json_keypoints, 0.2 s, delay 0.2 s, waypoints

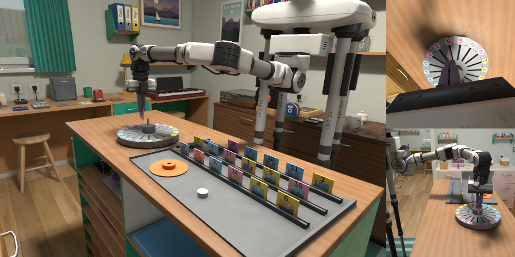R 637 -460 112, 0 -1 -100, -94 34 0, 2. Base. Camera 1288 346 336, -74 -60 -29, -63 77 2
{"arm": {"points": [637.1, -459.7, 232.0, 647.4, -464.1, 112.0, 626.9, -456.7, 112.0]}, "base": [0.0, 0.0, 0.000]}

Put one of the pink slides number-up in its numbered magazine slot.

{"arm": {"points": [634.8, -460.3, 204.0, 644.2, -463.9, 84.0, 625.2, -457.2, 84.0]}, "base": [-0.1, 0.1, 0.000]}
